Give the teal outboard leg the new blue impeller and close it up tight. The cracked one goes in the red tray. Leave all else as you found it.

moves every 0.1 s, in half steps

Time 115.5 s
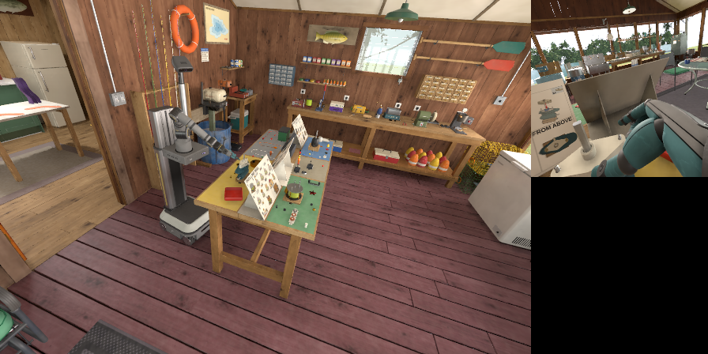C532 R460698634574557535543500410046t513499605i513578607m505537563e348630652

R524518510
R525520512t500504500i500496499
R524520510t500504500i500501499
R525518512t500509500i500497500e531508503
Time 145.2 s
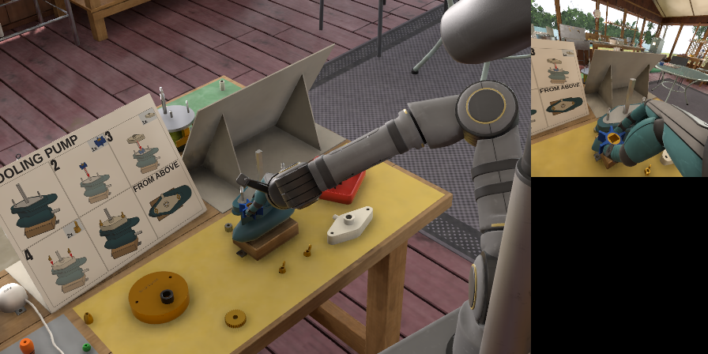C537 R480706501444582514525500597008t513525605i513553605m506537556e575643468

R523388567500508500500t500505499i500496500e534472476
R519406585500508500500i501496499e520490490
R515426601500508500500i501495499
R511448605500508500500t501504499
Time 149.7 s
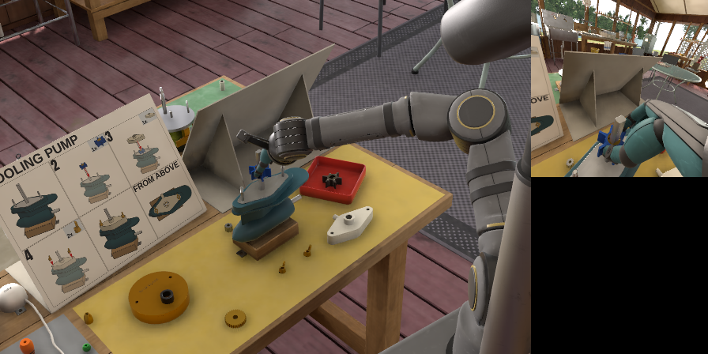C537 R484707528451586515532501595010t513523605i513554605m506537554e573649472

R502544501m500500501
R502538501
R501530503
R499522502
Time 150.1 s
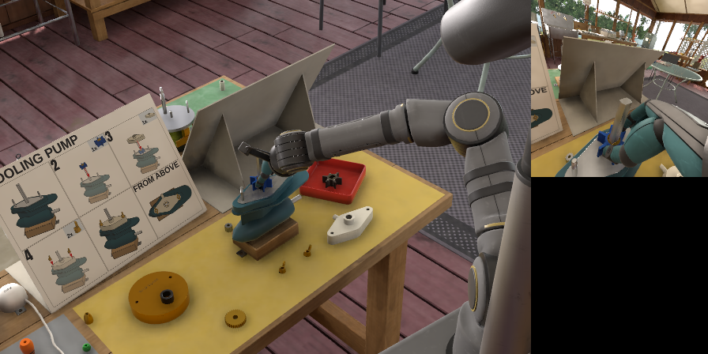C537 R484713528451586515532501595010t513523605i513554605m506537555e573651473

R499514502
R499508502m500500501
Rt501507498i500494498
R500504500t502508498i501493498
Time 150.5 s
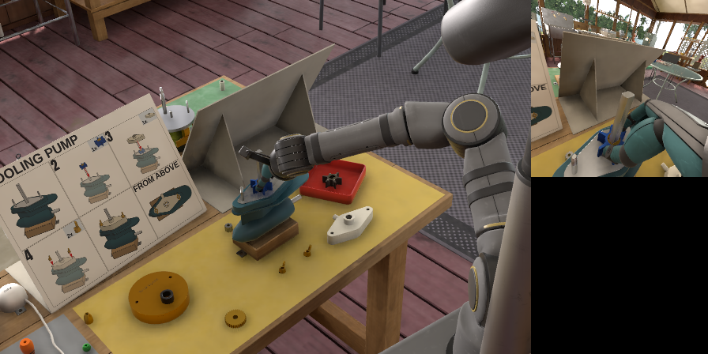C537 R484715528451586515532501595010t513523604i513554605m506537555e572652474

Rt501509498i501492498m500500499
Rt502511497i502491497m500500498
R499502502t501512497i501489497
Rt501513497i501488497
Rt501509498i501491498
Rt501503499i501497499
Rt500499500i500501500m500500501
Rt500499500i500502500
Rt500498500i500502500
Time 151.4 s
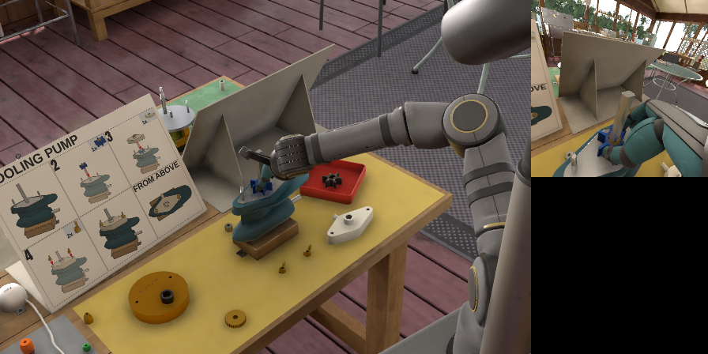C537 R484715528451586515532501595012t513522604i513556605m506537554e572652474

Rt500498500i500503500
Rt500494500i500506500m500500501
Rt500487500i500511500m500499504
Rt500485499i500511500m499500505
Rt500491500m499500505
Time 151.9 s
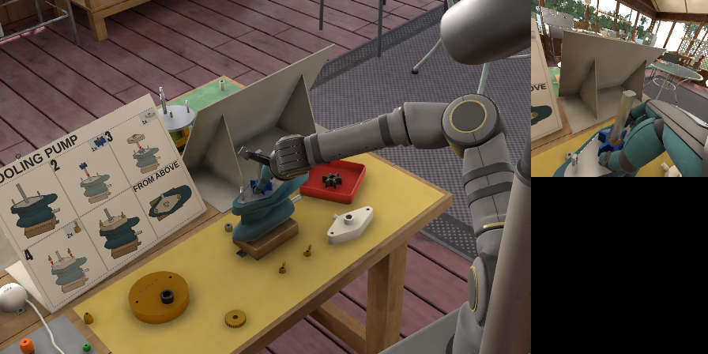C537 R484715528451586515532501595027t513511604i513565605m506536557e572652474

Rt500497500i500504500m499500504
Rt500501500m500500503
R502498501
R505492498
R510484498t500501500m500500501
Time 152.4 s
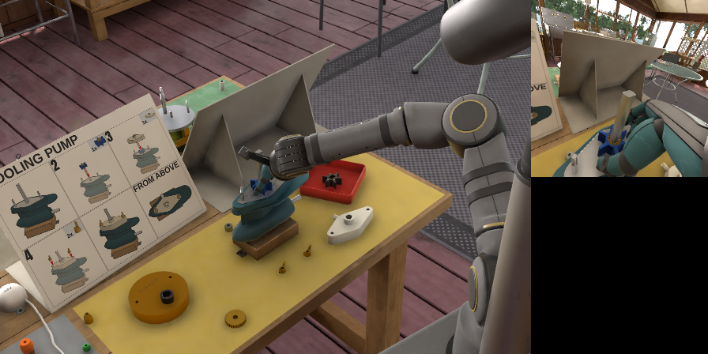C537 R484715528451586515532501595032t513509604i513569605m505537562e572652474

R518470495
R527456495t500501500i500499500e532478489
R544448493502498505500
R561446494502494510500
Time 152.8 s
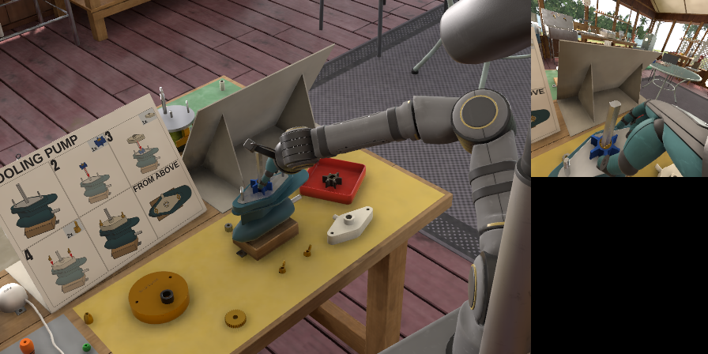C537 R487709527451586515531501595031t513510604i513569605m505537562e576649472

R584460497505488518500t500505500i500495500m500500499
R600476500506484525500t500502500i500498500m501500500
R612506504506480532500t500504500i500496500m500500499e641508458
R618532505507478537500t500499500i500499500m500500501e648544461
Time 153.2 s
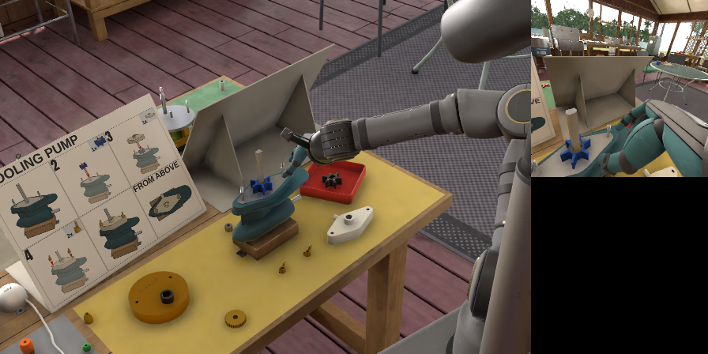C537 R501705527440579514525501597026t513512604i513566605m506537562e593645466

R615558505507476539500t500501500i500501500e653584466
R612574504507476539500i500501500e646616465
R606586503507478535500e630632461
R604592502506482528500e610632454
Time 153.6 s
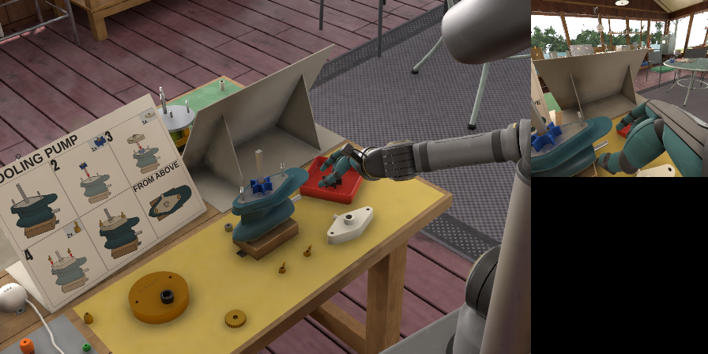C537 R518714528424565508512501599026t513513604i513566605m505537563e616659461

R601596503504488520500
R599596502503492513500
R590590502
R581578504
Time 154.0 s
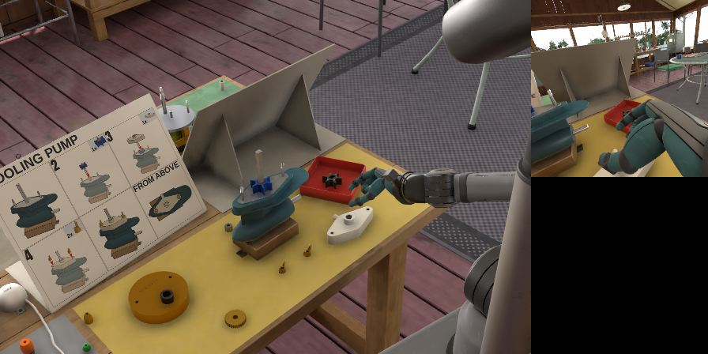C537 R533728528418558505507500600026t513513604i513566605m505537563e628676453

R562560501
R544544501
R526526502
R513514502
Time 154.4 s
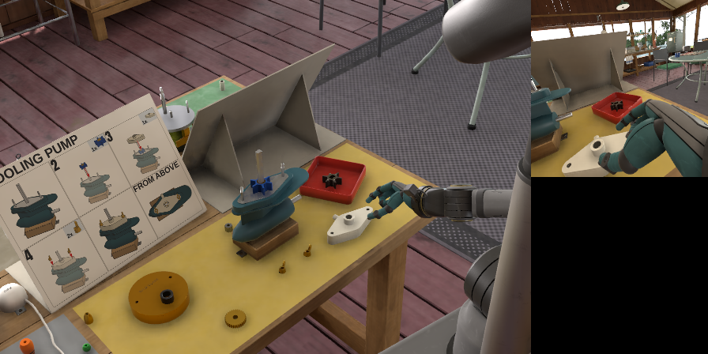C537 R541736528418557505506500600026t513513604i513566605m505537563e631681449

hold
hold
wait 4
R498498504
hold
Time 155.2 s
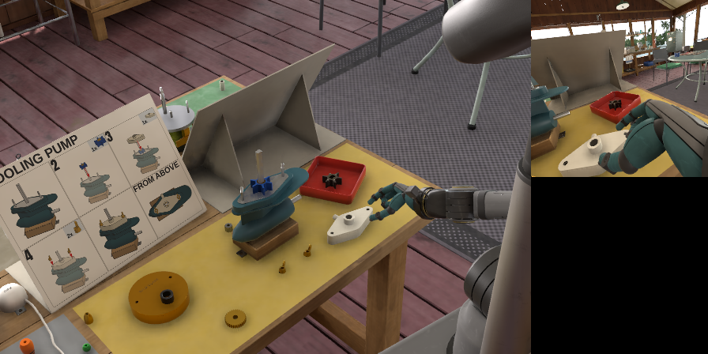C537 R542737528418557505506500600026t513513604i513566605m505537563e631681449

hold
hold
hold
R493506501
R485510504
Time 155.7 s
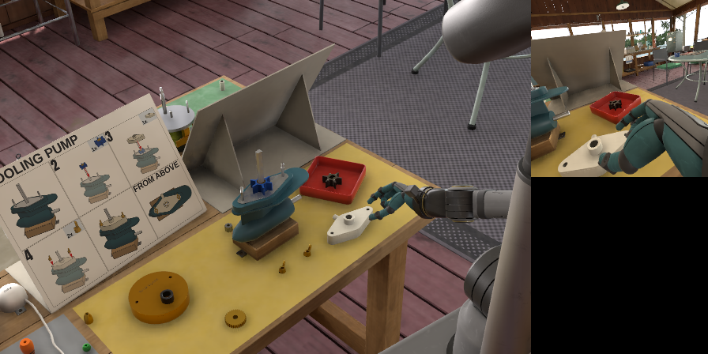C537 R542737529418557505506500600026t513513604i513566605m505537563e631681450

R471520508500502500500
R463526513
R455532514500504500500
R455532514
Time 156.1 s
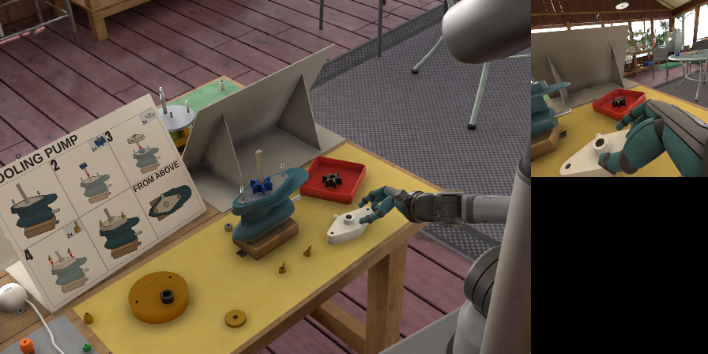C537 R536741530418557506507500600026t513513604i513566605m505537563e629686453

R460528509
R468522506
R478516505
R486510502
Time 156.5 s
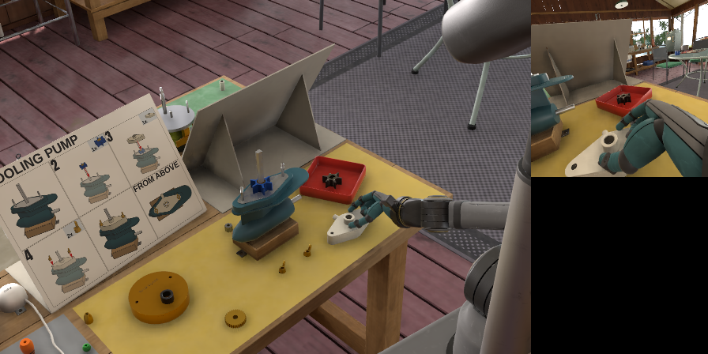C537 R531745531418557506508500600026t513513604i513566605m505537563e626692456

hold
R497502501
hold
Rt500503500i500497500
Rt500505500i500495500
Ri500495500
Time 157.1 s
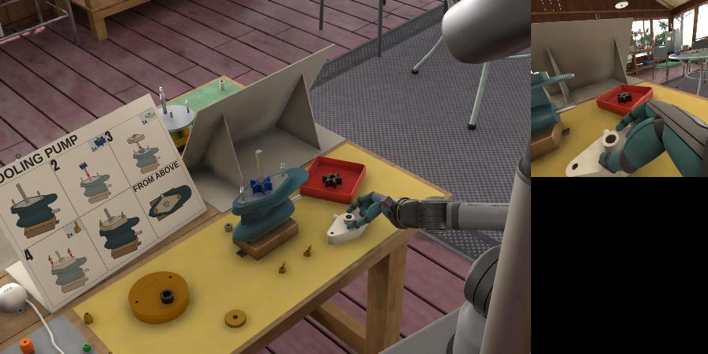C537 R531745532418557507508500600023t513515604i513563605m505537563e625693456

Rt500504500i500495500
Rt500503500i500495500
Rt500503500i500495500
Rt500504500i500495500
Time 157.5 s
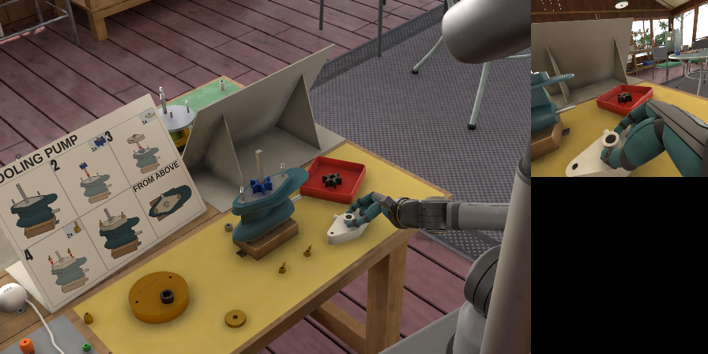C537 R531745532418557507508500600016t513519604i513558605m505537563e625693456

Ri500495500
Rt500504500i500495500
Rt499499500i500494500
Rt500504499i501495498m500500499
Rt500509498i501491497m500500497
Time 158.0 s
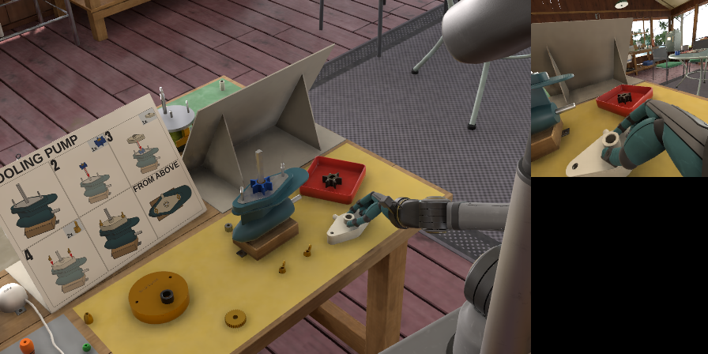C537 R531745532418557507508500600012t513520605i513553606m505537563e625693456

Rt501515496i502489495
Rm500500497
Ri502489496m500500497
hold
Rm500500497
hold
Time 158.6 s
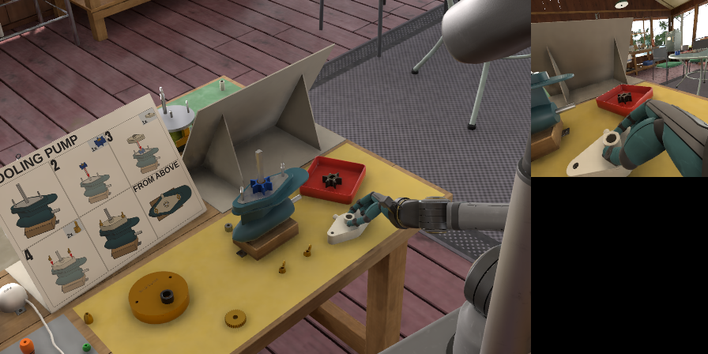C537 R531745532418557507508500600010t513522604i513553605m505537557e625693456

hold
R500490500m500500498
R498478499
R500458500
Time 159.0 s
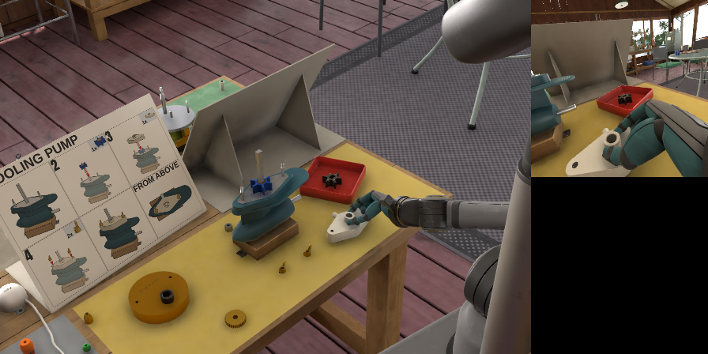C537 R531744531418557507508500600010t513522604i513553605m506537555e625692456

R500438500502500501500m500500498
R503414495506500501500
R503394490512500503500e520450478
R507380481518500504500
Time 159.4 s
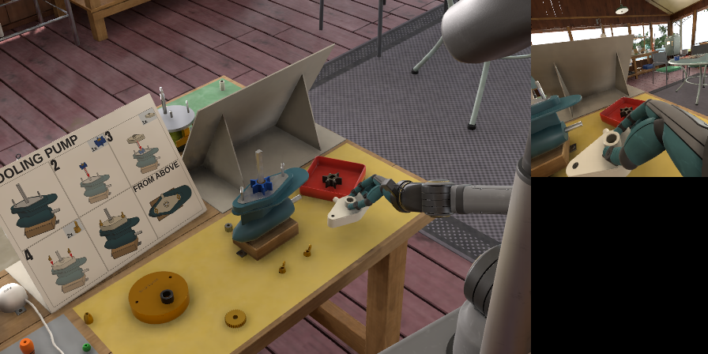C537 R531731531418556509508497600010t513522604i513553605m506537553e627684455

R510370476524500505500
R512366470528500507500
R514362467530500508500
R510364467528498507500
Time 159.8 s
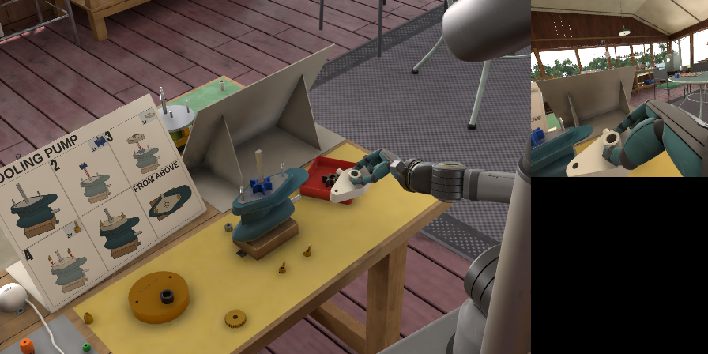C537 R533710527416552517509483598010t513522604i513553605m506537553e632678448

R500370469524498505500
R477386475516498503500e501458485
R451402482510498503500e484460514
R419426492502498501500e465460548
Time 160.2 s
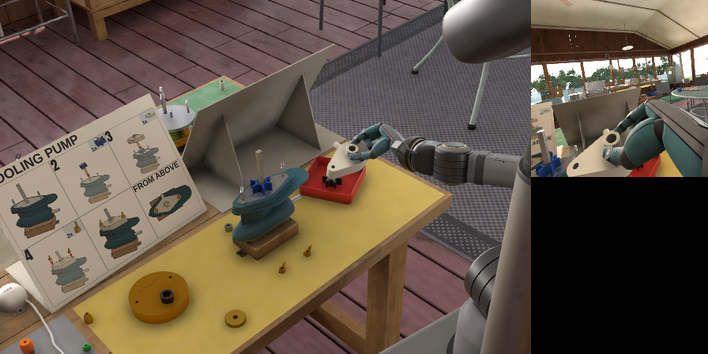C537 R529692523415549521509474596010t513522604i513553605m506537553e633671444

R392444498496498500500e442454576
R371458504489498499500
R361466507484498497500
R358472513478498494500t503513497m500501499
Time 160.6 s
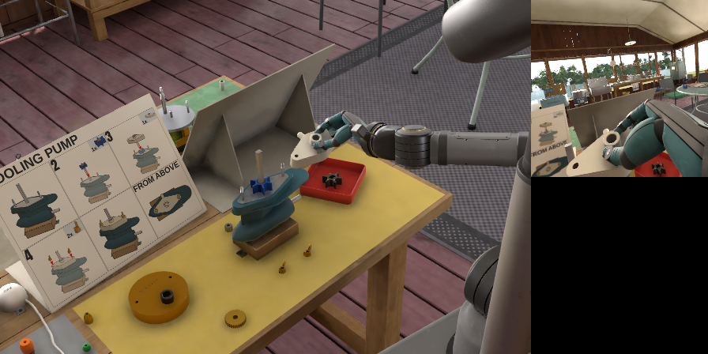C537 R510686523415551516507480598010t513522604i513553605m506537553e623663456

R359474515472500493500e374424572
R370480521472500493500
R386486524472500493500
R413492524478500494500
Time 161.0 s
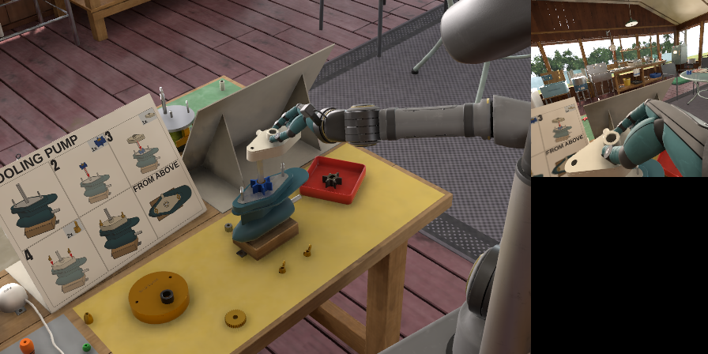C537 R491683526418556508506495600011t514522604i513553605m506538552e603652466

R440494522484500497500
R465496516490500497500
R484498510
hold
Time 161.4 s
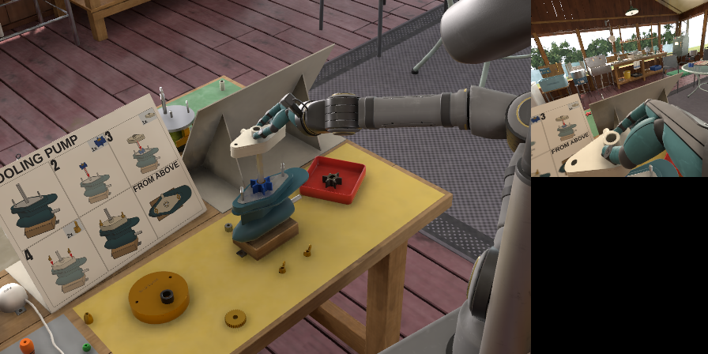C537 R484683528418558505506500600011t514522604i513553605m506538552e595649469

Rt500513497
hold
hold
hold
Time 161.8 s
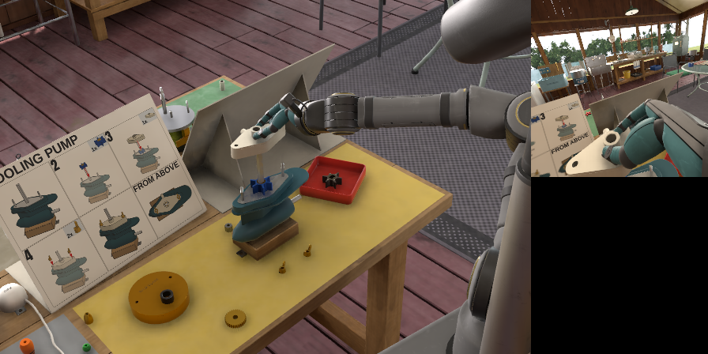C537 R484683528418558505506500600011t513522604i513553605m506538552e594649469

hold
R503498499
hold
hold
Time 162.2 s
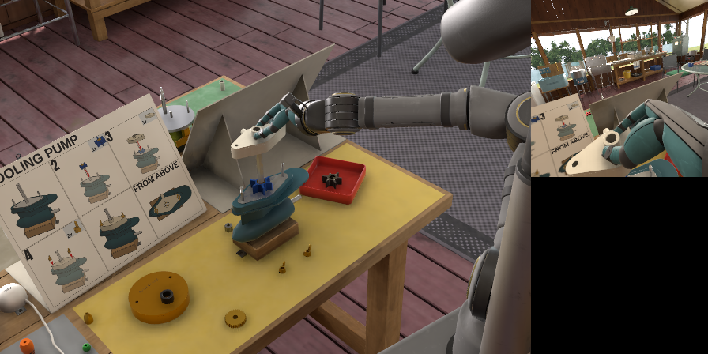C537 R485683528418558505506500600011t513522604i513553605m506538552e594649469

hold
hold
R500500500
R500504500501500498500
R500510500502498496500
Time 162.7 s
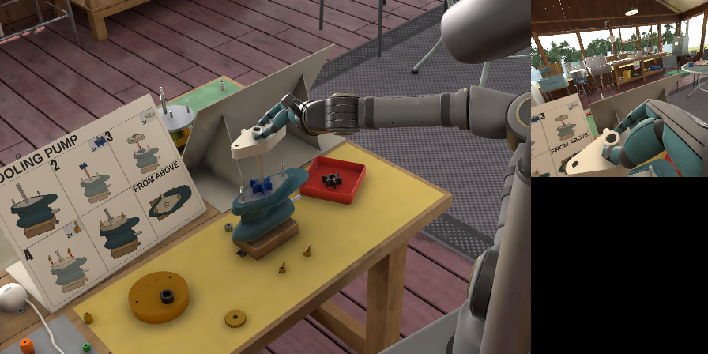C537 R485683528419558505506500600011t513522604i513553605m506538552e594649469

R500518500
R500528500500498496500
R500540500500498496500
R500550500e499526515
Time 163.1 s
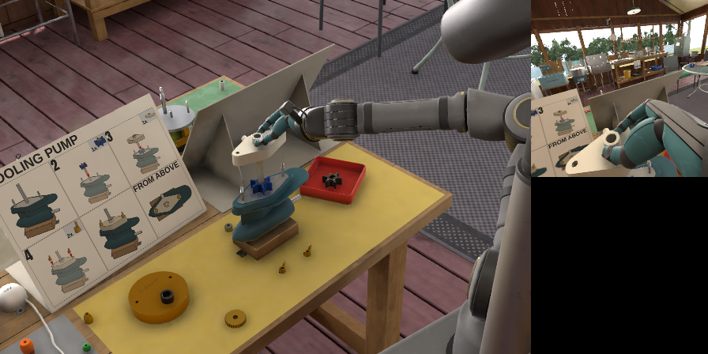C537 R485688528420560504505500600011t513522604i513553605m506538552e594650470

R500558500
R500558500
R500552500
R501540498
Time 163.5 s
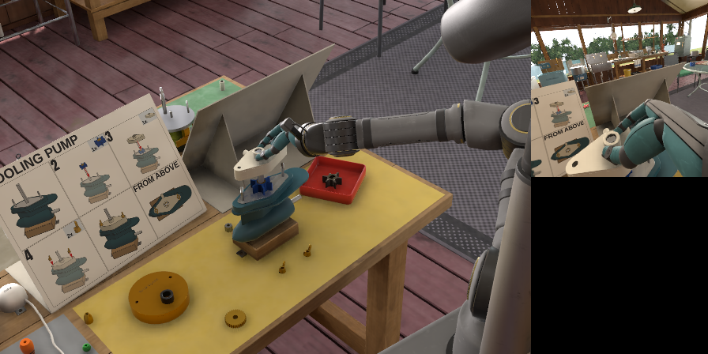C537 R484697528420560504504499600011t513522604i513553605m506538552e594655472

R501530498
hold
hold
hold
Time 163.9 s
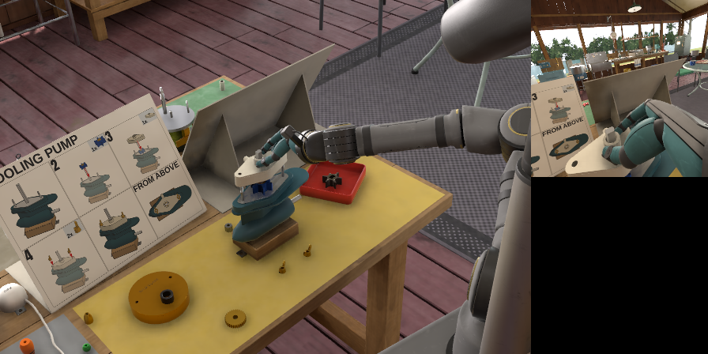C537 R484700528420560504504499600011t513522604i513553605m506538552e594658473

hold
hold
R499502502
R501504503499500497500
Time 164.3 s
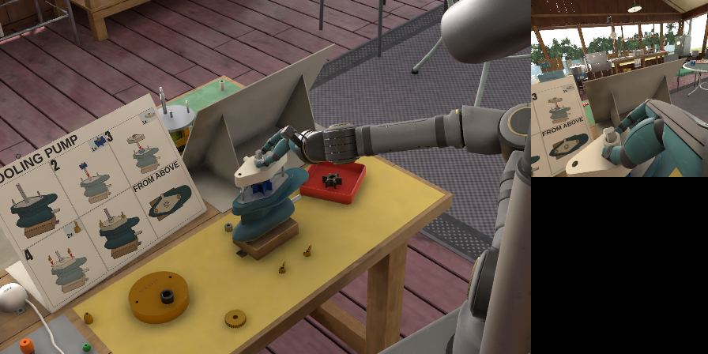C537 R484700528420560504504499600011t513522604i513553605m506538552e594658473

R501508503
R502510501
R500512500
R500514500
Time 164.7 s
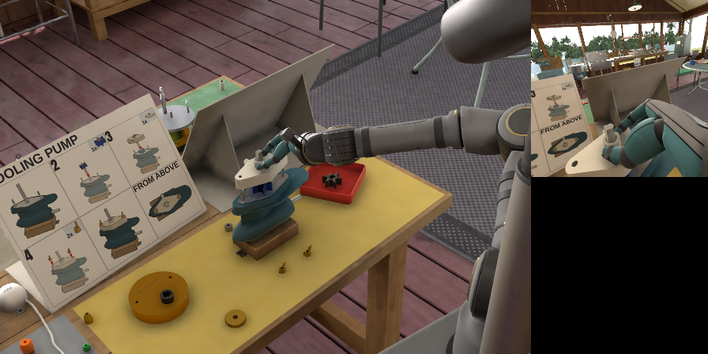C537 R484702528421561504504500600011t513522604i513553605m506538552e594658474

R500514500
R500514500
R500514500
R500514500
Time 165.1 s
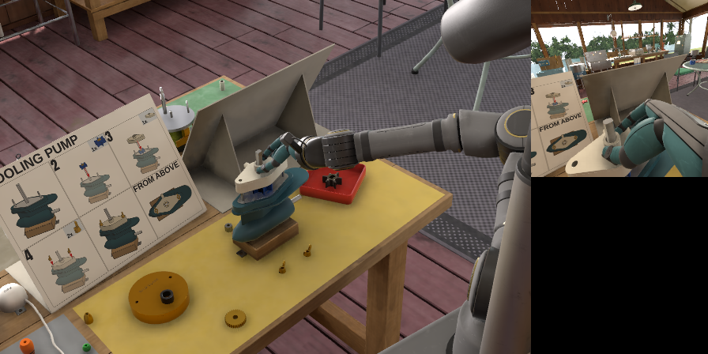C537 R484704528421561504504500600011t513522604i513553605m506538552e594659474

R502514501
R502514501
R502514501e505516504
R500516500
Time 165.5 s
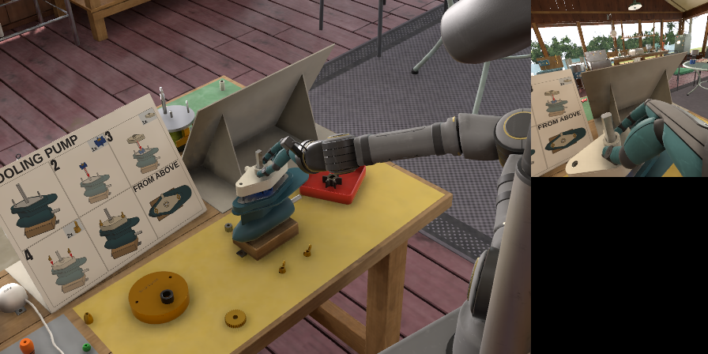C537 R484706528421561504504500600011t513522604i513553605m506538552e594661475

R500516500
R500514500
R502514501
R502514501
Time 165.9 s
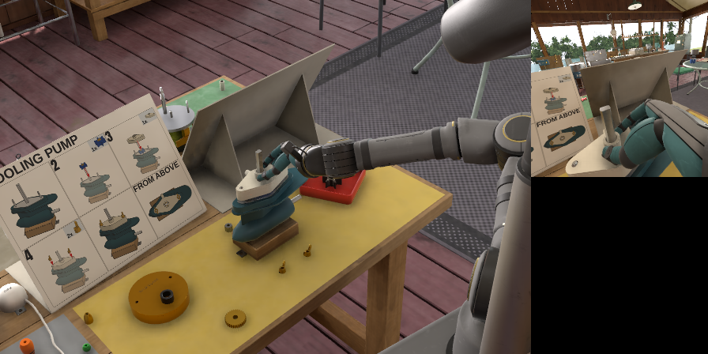C537 R484709528421561504504500600011t513522604i513553605m506538552e594663476

R500514500
R500514500
hold
hold
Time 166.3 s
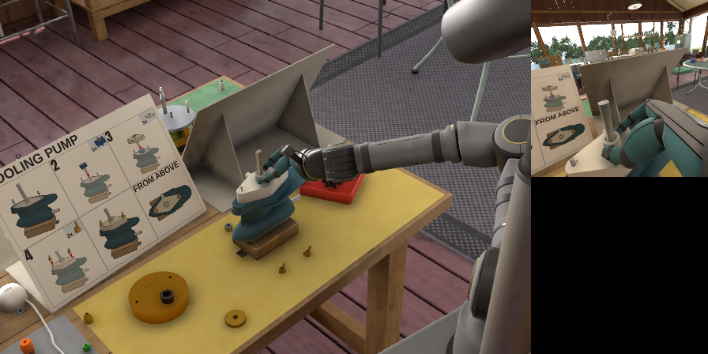C537 R484711528421561504504500600011t514522604i513553605m506538552e594665476

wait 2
R500500500
hold
Rt500514496i501489497
hold
Rt500508498i501493499
Rt500501500i500498500
Rt500499500i500500499
Rt500498500i500501499
Rt500498500i500502499
Rt500497500i500502500
Rt500492500i501509501m500499503
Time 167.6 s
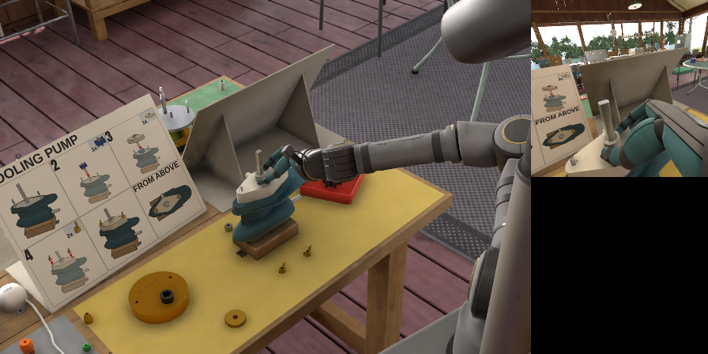C537 R484711528421561504504500600014t514520604i513555605m506538552e594665476

Rt499488500i500515501m500499506
Rt499488499i500516500m500498506
Ri500513499m500499506
Rt498495500m500500504
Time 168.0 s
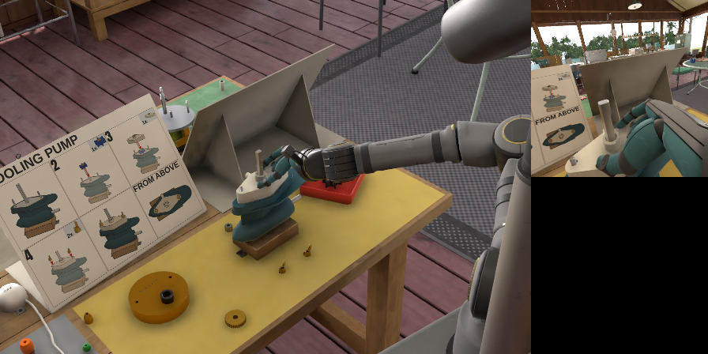C537 R485711528421561504504500600033t514508604i513571605m506536559e594665476

Rt498498500i499499500m500501503
Rt499502501i499495501
Rt500504500
Rt500504500i500496500m500500501
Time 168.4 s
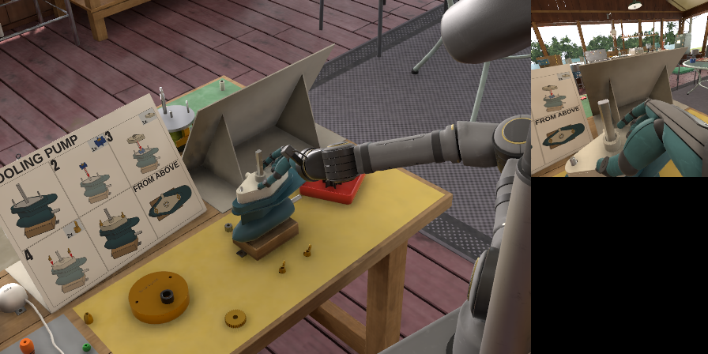C537 R484711528421561504504500600033t512508604i512570606m506537562e594665476

Rt500503500
hold
Rt501508500i501493500m500500499
R502498501t501510499i501491499m500500497
R506496501t501511499i501490499
R513490500t501512499i501489499m500500497
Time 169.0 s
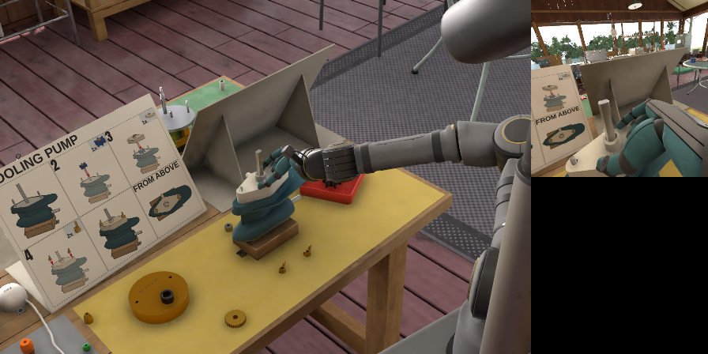C537 R485711528421561503504500600032t512508604i513568605m506537560e594665476

R525480499t501513499i501488499m500500497
R539470497t501513499
R548462488t500495501i499507501m500500504
R554460482t499492501
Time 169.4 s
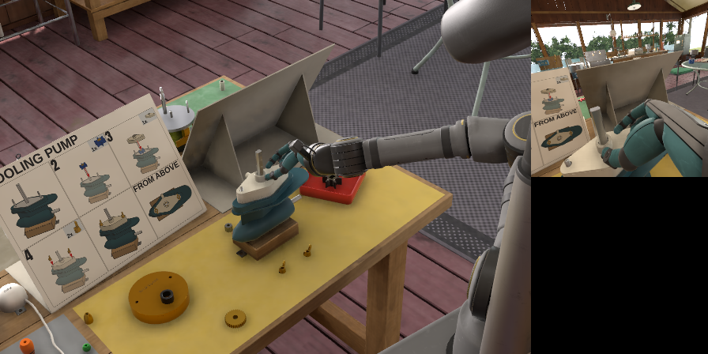C537 R489707528421561504505500600016t513519604i514558605m506537558e598661473

R554462475
R548470475e544472464
R536480476
R526488479
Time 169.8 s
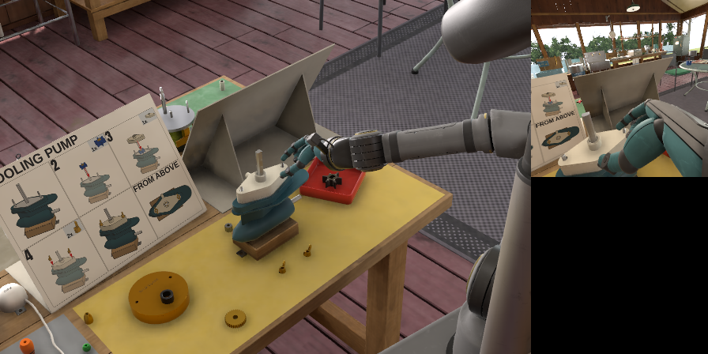C537 R497702524421561504505500600028t513512605i513567606m506537562e605656468

hold
hold
hold
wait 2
R500500500t500498500i500503500m500500502
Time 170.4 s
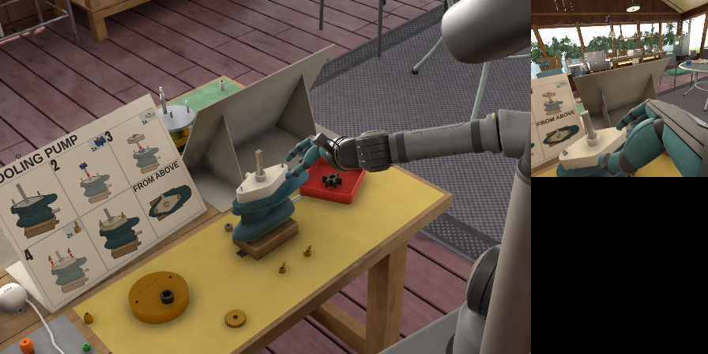C537 R499701522421561504504500600028t512511605i513567606m506537562e607655466

Rt500492501i501509501m499500514
Rt500486500i503515500m498515532
Rt501484499i504515499m498543539
Rt501488499i504513498m499547530
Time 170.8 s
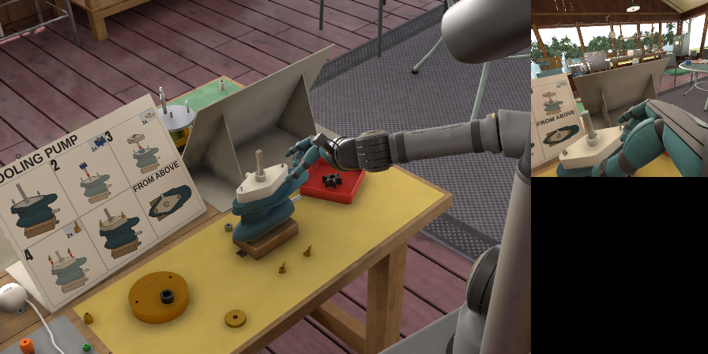C537 R499701522421561504504500600061t513497605i516583606m503559601e607655466

Rt500490498i503509498m500536512
Rm500517501
Rm500510499
hold
